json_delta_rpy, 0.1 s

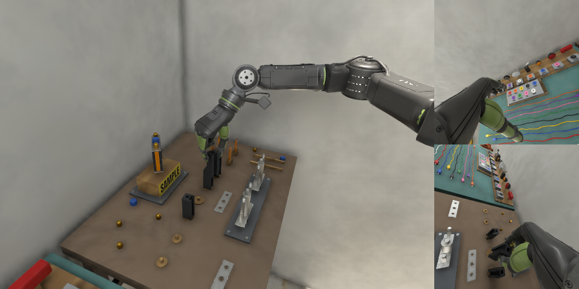R 483 -424 164, 0 0 -100, 75 66 0, 9, tips 16 29 124, 17 62 125, 6 45 63, -10 42 57, -22 41 51. L 511 320 382, 0 0 -100, -100 0 0, 96, tips 15 12 123, 21 -106 124, 4 -106 125, -13 -107 122, -28 -104 102. Base. Camera 401 137 547, 11 -85 -52, -99 -14 3

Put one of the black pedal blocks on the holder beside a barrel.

{"right": {"position": {"x": -8.2, "y": -3.1, "z": 6.2}, "rotation": {"roll": -0.1, "pitch": 0.0, "yaw": -4.0}, "grip": 0.00, "little": {"little_x": -0.4, "little_y": 1.0, "little_z": -0.5}}}
